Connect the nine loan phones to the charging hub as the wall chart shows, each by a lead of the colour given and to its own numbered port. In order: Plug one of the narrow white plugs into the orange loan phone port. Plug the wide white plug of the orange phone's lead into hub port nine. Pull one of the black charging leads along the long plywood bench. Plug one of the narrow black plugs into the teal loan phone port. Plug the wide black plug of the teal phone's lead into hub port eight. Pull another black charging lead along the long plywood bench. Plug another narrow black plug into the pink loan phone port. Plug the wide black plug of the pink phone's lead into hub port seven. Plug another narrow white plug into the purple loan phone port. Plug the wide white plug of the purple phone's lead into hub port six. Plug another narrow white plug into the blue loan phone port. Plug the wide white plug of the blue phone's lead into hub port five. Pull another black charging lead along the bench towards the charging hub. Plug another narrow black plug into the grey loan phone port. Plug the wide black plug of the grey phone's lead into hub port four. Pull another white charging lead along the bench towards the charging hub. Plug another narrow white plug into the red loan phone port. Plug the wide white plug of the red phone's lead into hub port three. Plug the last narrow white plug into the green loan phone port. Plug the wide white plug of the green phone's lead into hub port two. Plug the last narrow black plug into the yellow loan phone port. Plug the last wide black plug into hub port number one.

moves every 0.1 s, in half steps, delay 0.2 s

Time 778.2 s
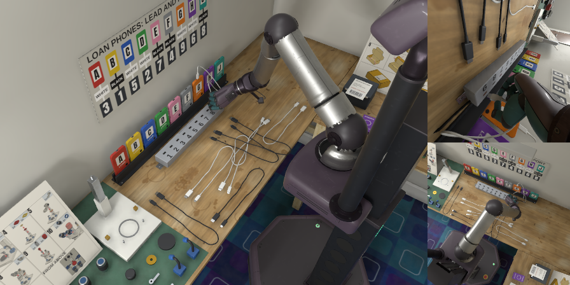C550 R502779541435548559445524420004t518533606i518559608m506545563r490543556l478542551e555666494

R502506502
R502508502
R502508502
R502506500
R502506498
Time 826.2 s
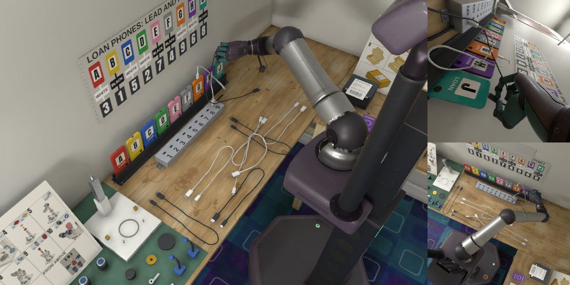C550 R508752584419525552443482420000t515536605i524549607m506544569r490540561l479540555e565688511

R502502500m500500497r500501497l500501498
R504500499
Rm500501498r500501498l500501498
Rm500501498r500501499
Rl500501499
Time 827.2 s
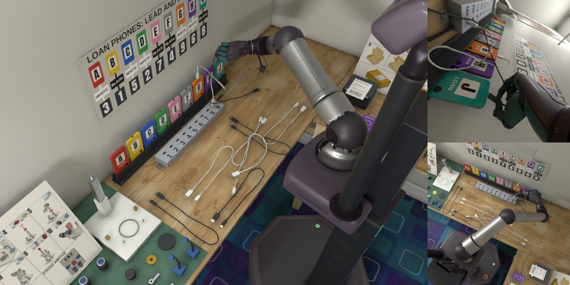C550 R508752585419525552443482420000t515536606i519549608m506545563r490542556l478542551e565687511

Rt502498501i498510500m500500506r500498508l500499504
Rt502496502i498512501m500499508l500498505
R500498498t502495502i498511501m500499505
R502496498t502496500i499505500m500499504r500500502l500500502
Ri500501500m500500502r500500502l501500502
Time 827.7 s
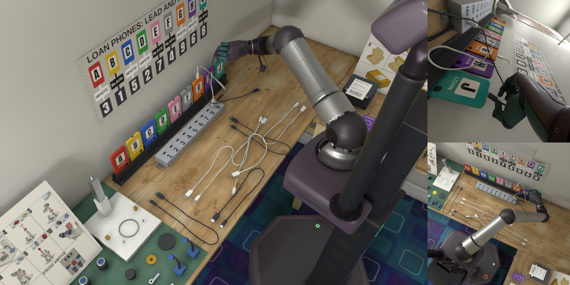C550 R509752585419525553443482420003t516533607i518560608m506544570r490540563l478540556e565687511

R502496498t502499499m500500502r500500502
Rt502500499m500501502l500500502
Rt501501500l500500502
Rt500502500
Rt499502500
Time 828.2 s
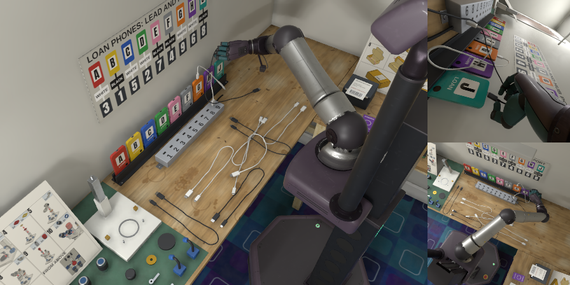C550 R509751584419526552443482420007t519530606i518563608m506543574r490540566l478539558e565687511

hold
hold
R502496502511500494500t499505500i500495500
R503492507518500488500t500504500
R503492507514500489500i500495500
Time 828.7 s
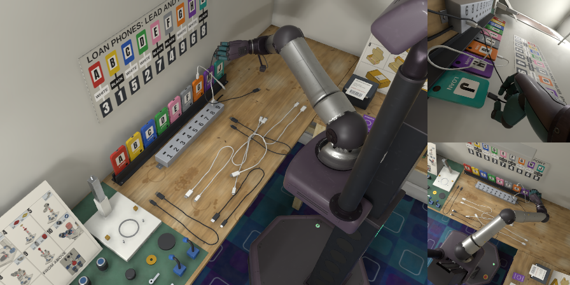C550 R509751585419525553443482420006t518532606i518562608m506544574r490540566l478539560e565687511

R503494504504500497500t501502500i501494500
R502498500494500503500t500502500
R502500498491500506500i501494499
R495500487491500506500t500497500i501495499
R490502478491500508500i501495499
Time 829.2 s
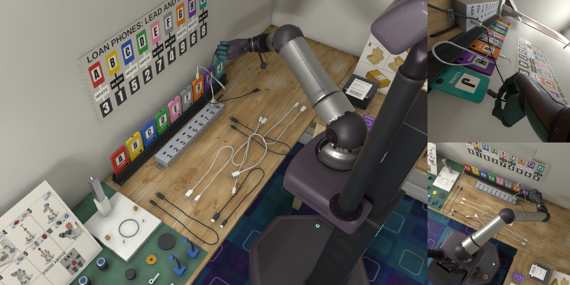C550 R509750586420526554442488419000t518537607i519554609m506544574r490540566l478539560e564685510

R492504479t500499500i500497499
R496508489t500504498i500498498m500500499r500500499
R499510496t501507497i501496497m500500497r500500497l501500498
R500512498t501508497i501494496
R502514500m500500497r500500497l501500497
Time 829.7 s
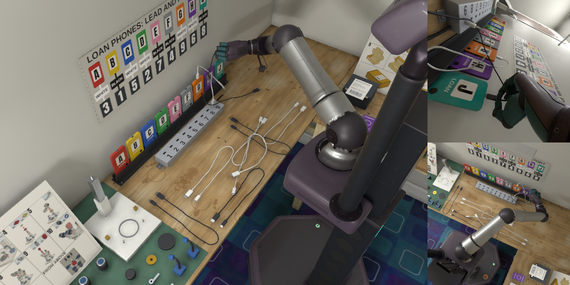C550 R508751583419525553443483420000t516536606i519550607m506544574r490540566l478539560e564685510

R504516499m500500497r500500497
R504518501t503505498m500500497l501500498
R504518499m500500497r500500497l500500498
R502518500m500500497l500500498
hold
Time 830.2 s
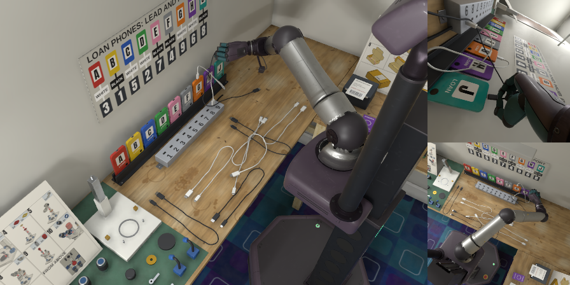C550 R507751583418525552443483420000t515539605i519550607m506544569r490540561l479539556e564687510

R502508500m500500497r500501497l500501498
R504500499
hold
R504500497m500501498r500501499l500501498
R502500498500500500500
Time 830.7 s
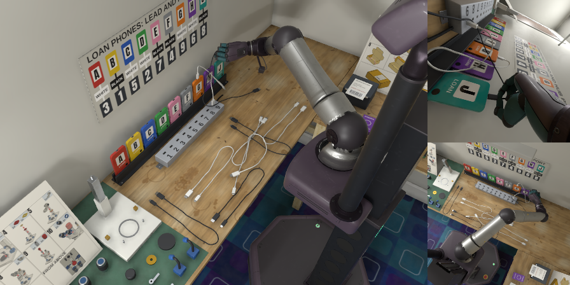C550 R508752583419525553443483420000t515539605i519550607m507544565r490541557l479540553e564687510

hold
Rr499501499
hold
Rt502504499i501496497m500500501r500501500
R502500500t502499500i500503499m500500502r500498502l500499501
R502498500t502494502i499510500m500500506r500499505l501498505
Rt501492503i498512501m500500508r500498509l501498508
R502496498t502492503i498511501
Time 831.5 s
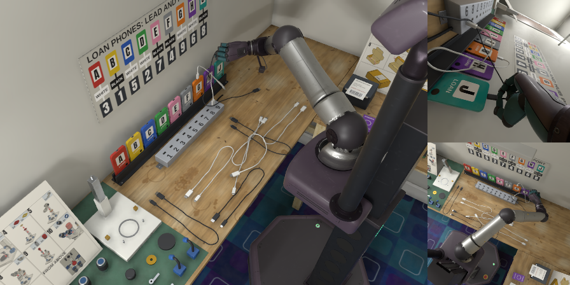C550 R508752583419525552443483420000t516539605i520550607m507545564r490542557l478541551e564686510

R504496497t502494501i499505501
Rt501498499i500501500m500500502
Rt500501499l500500501
hold
Rm500499501
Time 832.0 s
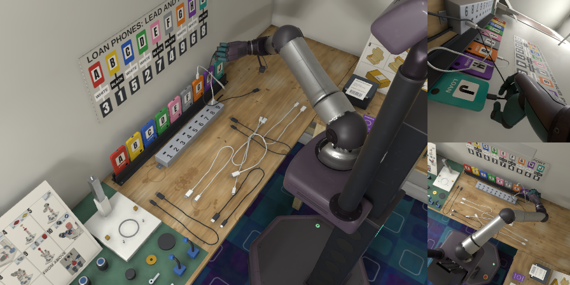C550 R508751583419525552443483420008t518530607i518563608m507545572r490540566l479539559e564686510

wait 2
R518492486t499495501i499505500m500500501
R536486477500502500500
R558486464502518500500t499496500
R572492460502536498500
R572502460504556497500
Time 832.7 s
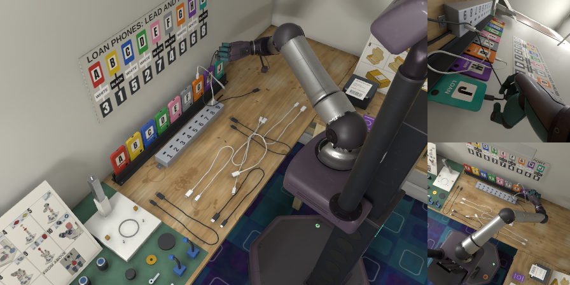C550 R511750581419525553442483420012t517527607i517567608m507544574r490540566l479539560e565684510

R567512465503568495500
R557522471500576492500
R550526476496578489500
R547530481485576485500
R544530483474574483500
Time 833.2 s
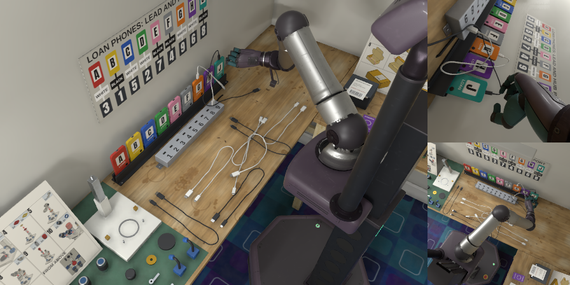C550 R525752576449526582414486451013t517527606i517567608m507544574r490540566l479539560e564668501

R540532486464570484500
R535532489459568489500
R533532492454566495500
R531532494451566499500
R529532494450564504500
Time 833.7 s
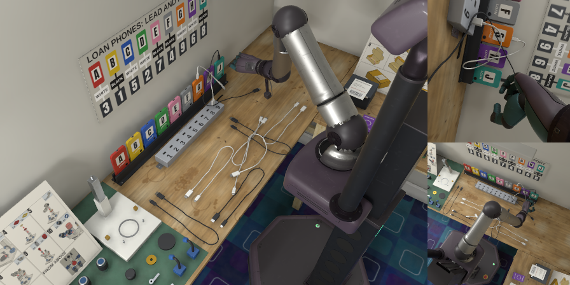C550 R535759574496546589400491501013t517527606i517567608m507544574r490540566l479539560e559658490

R528534497449564510500
R526534497450562514500
R528536499451562520500
R526536499454562523500
R529538501454560527500
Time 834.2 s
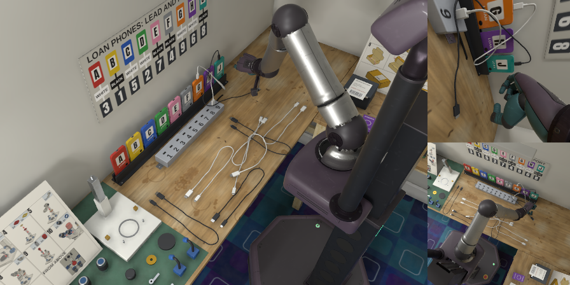C550 R543768572528574561412495546013t517527606i517567608m507544574r490540566l479539560e558653484

R529544501457560533500
R531548502462558534500
R529556503471548530500
R525556503480536522500
R518544501
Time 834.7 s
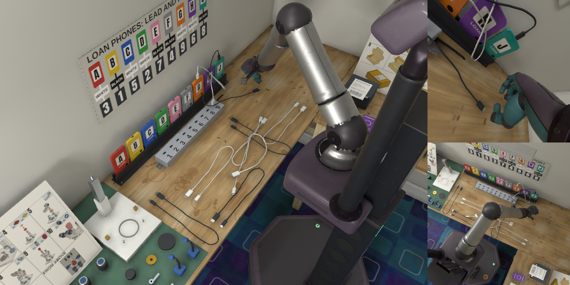C550 R548777571528593522439499580013t517527606i517567608m507544574r490540566l479539560e562655489

R510524500495510507500
R504508499
hold
hold
hold
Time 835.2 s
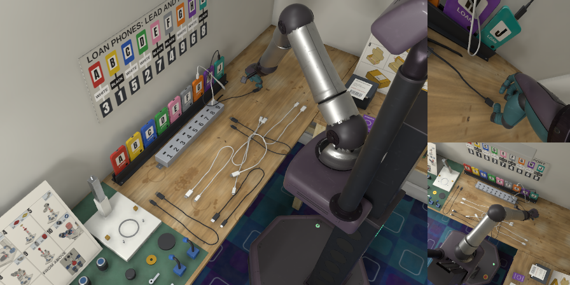C550 R551784571522597513450500587013t517527606i517567608m507544574r490540566l479539560e565659495

hold
hold
R502498500
R504498501
hold
R502498500
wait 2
R511520504
R518542511
R521552512
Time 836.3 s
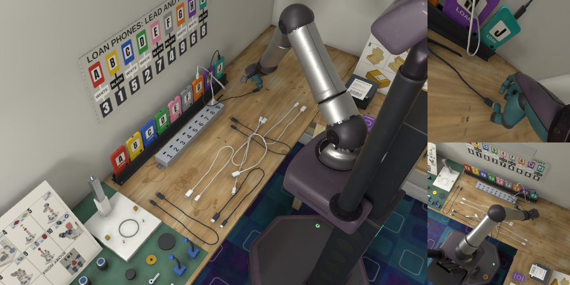C550 R551784571522597513450500586013t517527606i517567608m507544574r490540566l479539560e565659495

R516548509500498500500
R509536502
R504530501
R502524500
R502518500
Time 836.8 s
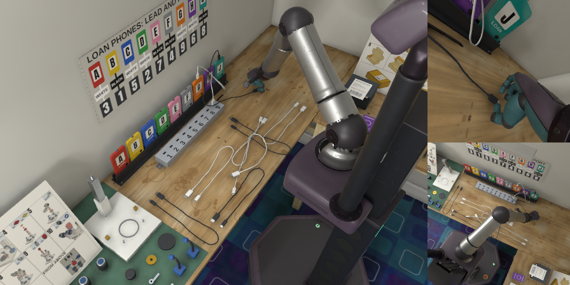C550 R554793573522597513449500586013t517527606i517567608m507544574r490540566l479539560e567665501

hold
R502504498
hold
R500500498
hold
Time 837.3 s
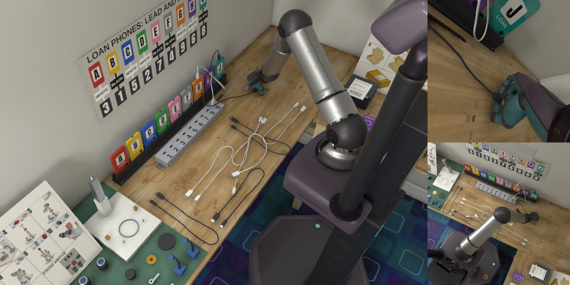C550 R554796573522597513449500586013t517527606i517567608m507544574r490540566l479539560e566668503

hold
Ri500501500
hold
hold
R500500498
Ri500501501
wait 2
Rt501505500i501496501
hold
Ri500495500
Ri500495500
Rt500501500i500495500
Rt500497500i501495501
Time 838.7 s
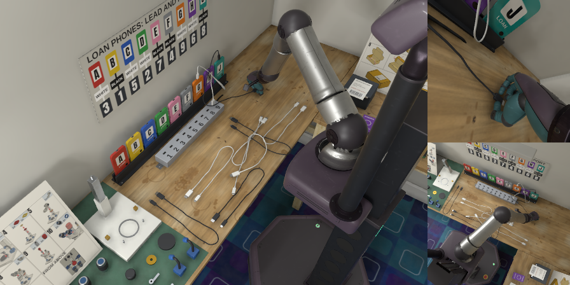C550 R554796573522597513449500586007t518531607i518564608m507544574r490540566l479539560e566668503

Rt500499499i500499500
Rt500503498i500498499m500500498r500500499l500500499
Rt501507497i501496497m500500497r500500497l501500497
Rt501507497i501495497m500500497
R502498500t500507497i501493497m500500497r500500497l501501497
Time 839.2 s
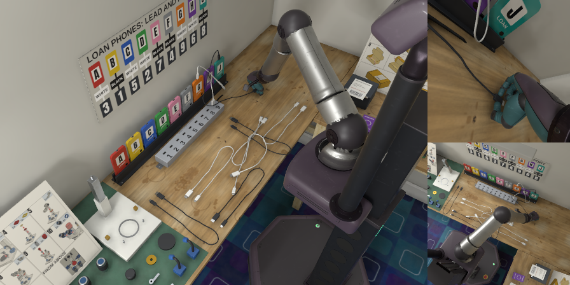C550 R554796573522597513449500586006t518531606i518560607m507544574r490540566l479539560e566668503

R502494500t500505499i501495499m500500497r500500497l501500497
R502488500t500502499i501497499m500500497
R502482500m500500497r500500497l500500498
R502480498m500500497r500501498l500501498
Rm500500497
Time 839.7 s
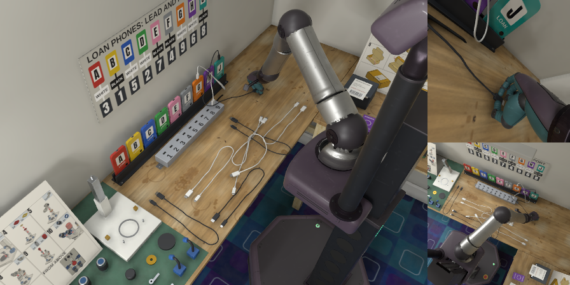C550 R554796573522597513449500586004t518533606i519560608m507544569r490540561l479539555e566668503

hold
Rr499501499l500501499
hold
hold
hold
hold
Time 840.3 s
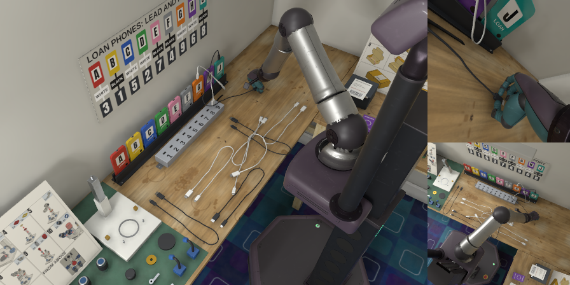C550 R554794573522597513449500586004t518533606i519560608m507544565r490541558l478541552e567666502

R500498500
hold
R502498500
R502498500
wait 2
R509490482
R517482462500502500500
R529482437500512500500
R536488420500524500500
R540496413500542500500
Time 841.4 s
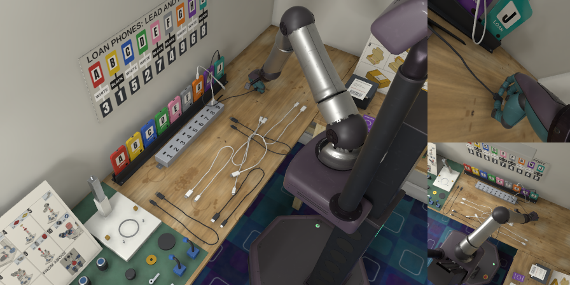C550 R555792570522597513450500586004t518533606i519560608m507544565r490541558l478541552e567664501

R541502415500556500500t500502499i500496498r500501500
R538506423500562498500t500503499i500495498r500501499
R532508435502560498500i501494497m500501499l500500499
R525512450502546498500t500505498m500501498r500501498
R518516466502532500500i501493496
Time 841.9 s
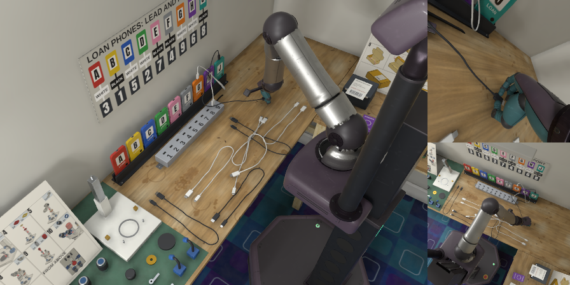C550 R563792553525597505479501598004t518533606i518560608m507544565r490542558l478541552e553662489

R511518482500518500500t500507497i501492496r500501499
R506518491t500504498i501495497l500501499
Rt500502499i501497498
Rm500500501r500500501l501500501
hold
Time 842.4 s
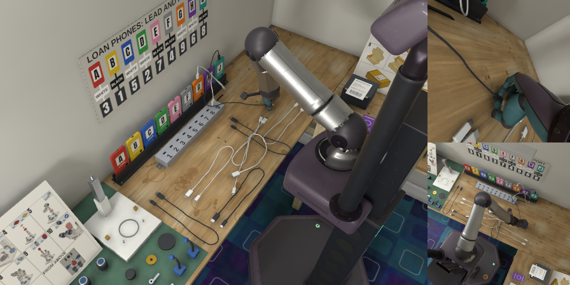C550 R566795548526597501498500600004t518533606i518560607m507545563r490543556l478542551e539668480

hold
R498478500492500500500t500501499i500498499
R494456501484500499500t499500500i500499500m500500499r500500499l499500499
R488426502473496499500t500498500i500502500
R484414499465490501500t500495501i500504500
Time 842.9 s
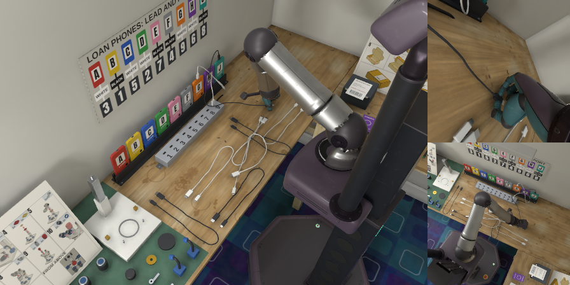C550 R566794547526597498498502600004t518533606i518560607m507545564r490543557l479542552e539668479

R485424499467468506500t500493501i499507500m500499503r500499502l501500501
R489446498472446512500t500495500m500499507r500500504l501498503
R494464501481430516500t499498499m500498507r500499504l501498506e680412577
R493474503485424519500m499500506r500497504l500499504
R491478504487422519500m499500504r500498504l500500502
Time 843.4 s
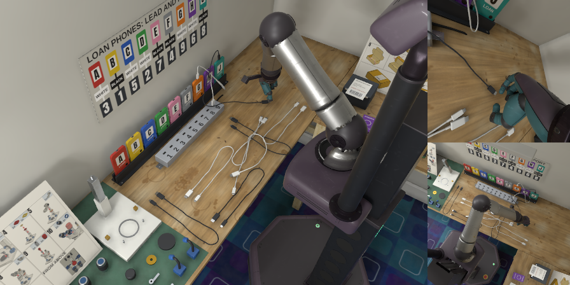C550 R562781546526595483479523595014t518526607i518567608m507544568r490542559l478540553e549655478

R491482504490420520500m500500503r500498503l500500502
R491486504488418521500m500500502r500500502
R493488503488418521500r500500502
R493492503485418519500l501500501
R492496502483418518500r500501501l501500501e582542547
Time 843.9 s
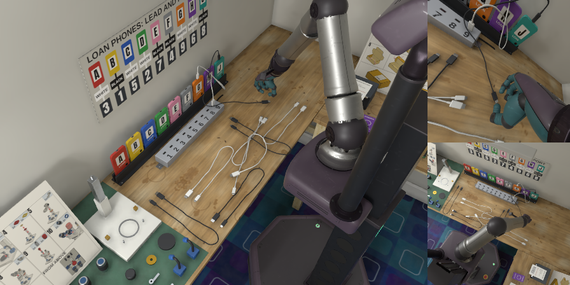C550 R560778547522597487430525566014t517526606i517568608m506543574r490539564l478540558e585647492

R492500500480418514500r500501501
R491502498480418512500
R493504497478418510500
R493504497478420510500
R495506497477420506500
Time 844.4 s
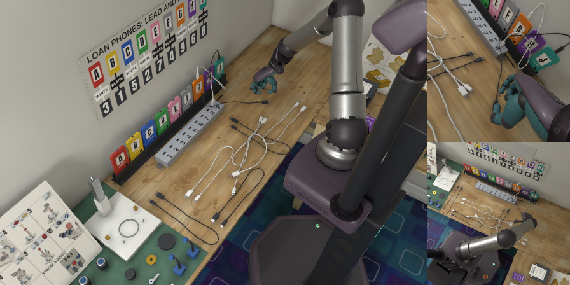C550 R558778547520597487403522513014t517526606i517568608m506543574r490540566l479540559e601654502

R493506497476420505500
R493508497476418501500
R493510497475420499500
R495510495475420495500
R495512495476420492500
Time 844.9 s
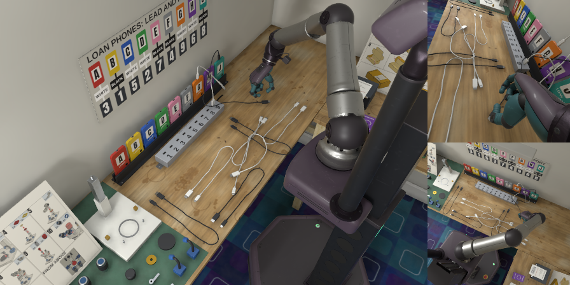C550 R557779547525595484412516455014t517526606i517568608m506543574r490540566l479540559e600668511

R495512495478420490500
R495514495477420488500
R495516495479420484500
R495518495481420483500
R495520493482422483500
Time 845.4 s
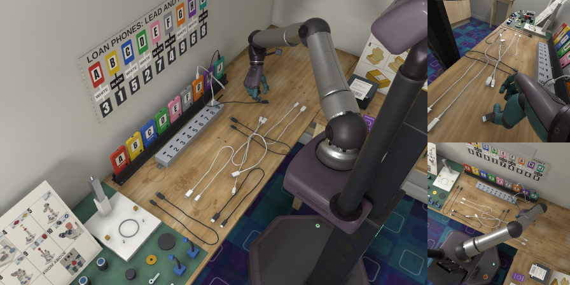C550 R557782547539591487451508413014t517526606i517568608m506543574r490540566l479540559e587684517

R495522495484428483500
R497516494489448486500
hold
R500502498
hold
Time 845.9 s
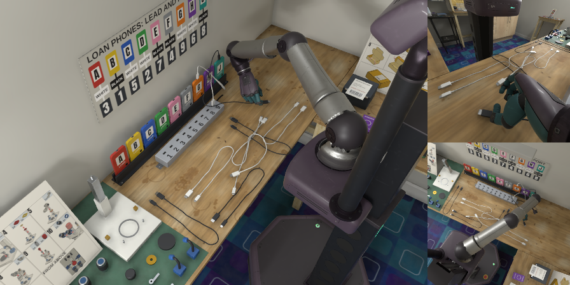C550 R556786547552585499498500400014t517526606i517568608m506543574r490540566l479540559e571696515

hold
hold
R498500509500496500500
R491500518500494500500
R485500527500490500500
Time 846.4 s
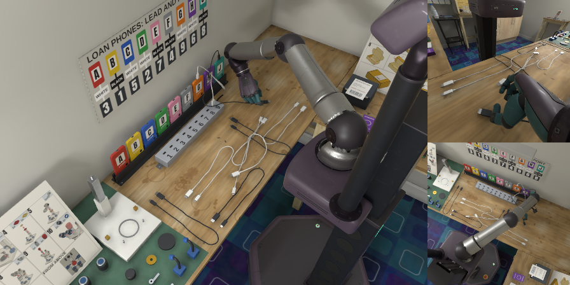C550 R556786547553585500500500400014t517526606i517568608m506543574r490540566l479540559e569697515

R483498530500488500500
R488498523
R494498511500494500500
hold
hold
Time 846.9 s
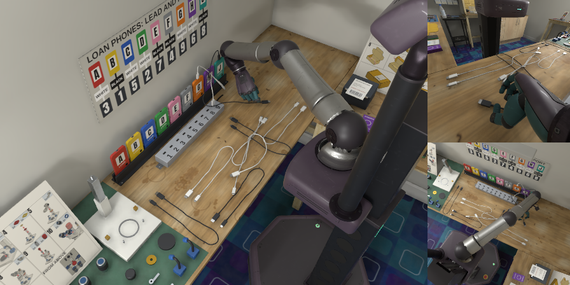C550 R553786552553585503506500400014t517526606i517568608m506543574r490540566l479540559e566703514

hold
R523516502
R542534504
R546544505
R535542501
R520534500
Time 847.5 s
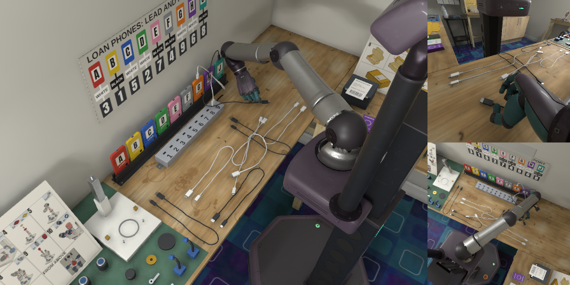C550 R556788553553585504507500400014t517526606i517568608m506543574r490540566l479540559e566704515

R510528498
R504524499
R502518498
R500510498
hold
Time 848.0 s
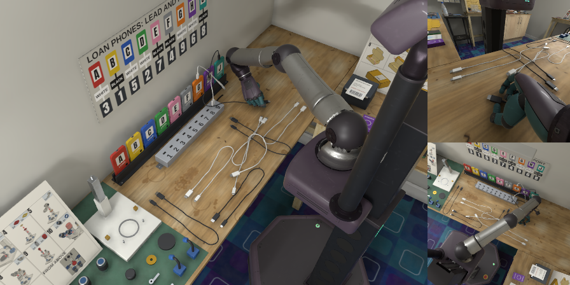C550 R560795553553585503507500400014t517526606i517568608m506543574r490540566l479540559e568708516

hold
hold
R502502498t500505500i500495500
hold
hold
Ri501495500
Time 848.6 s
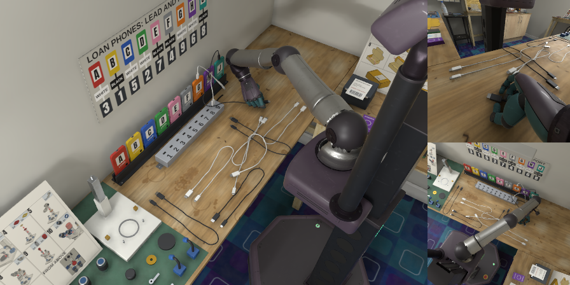C550 R560797553553585504507500400011t518528606i518566607m506543574r490540566l479540559e568710516

hold
Rt499498500i500495500
Rt499497500i500496500
Rt500501500i500499500
Rt500505499i500497498m500500498r500500498l500500499
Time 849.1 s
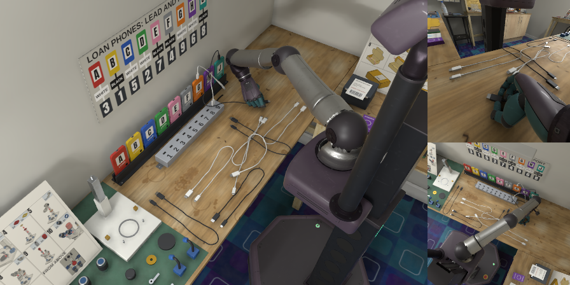C550 R560797553553585504507500400006t518530606i518560607m506543574r490540566l479540559e568710516

Rt500508498i501494497m500500497r500500497l500500497
R502498498t500508497i501493497m500500497
R502494498m500500497r500500497
R502486498m500500497r500500497l501501498
R502476498t500506498i501493497m500500497l501501498
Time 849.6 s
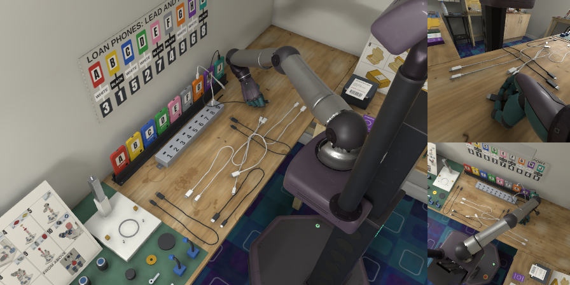C550 R560797553553585504507500400004t518532606i518559608m506544571r490540563l479540556e568710516

R502466498t500503499i501495498m500500497r500500497l501501498
R502458498t500502499i501496498m500500497l500500498
R502462498r500501498l500500498
R500474500m500501498
Rm500501499
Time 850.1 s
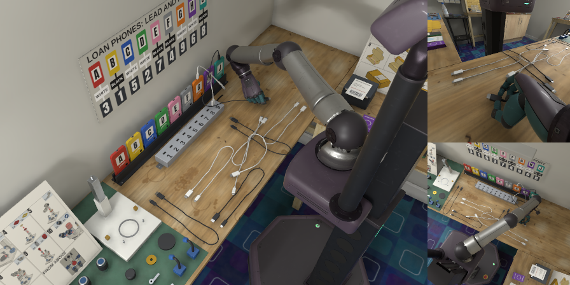C550 R560791553553585504507500400004t518533606i518559608m506544566r491540559l479541553e568705516

Rr499501499
R502496498
R502498498
R499494496502502500500
R486474492508510500500
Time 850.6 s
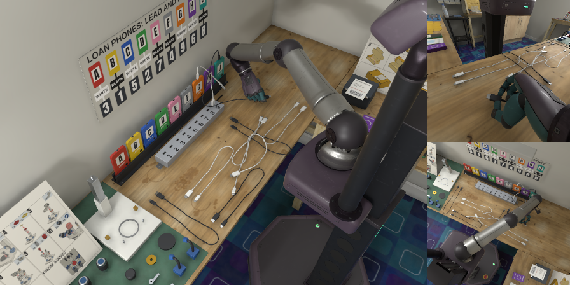C550 R560789553553585504507500400004t518533606i518559608m506545565r490542558l479541552e569703516

R471452485516522501500
R446440474526538499500
R426442463536550499500
R410452456542554506500
R403458453544552516500t500503498
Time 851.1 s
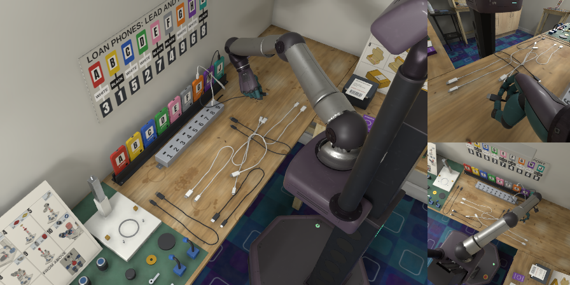C550 R555782551554584505494510401004t518533606i518559608m506545565r490542558l479541552e569696515

R408466455543540534500t500504498i501495498r500501499l500501500
R412472456542526551500i501494497m500500499l500501499
R421478460542514561500t500505497
R428482463543504565500t500506497i501493496m500500498r500501499
R432484466541496567500t500507497i501492496
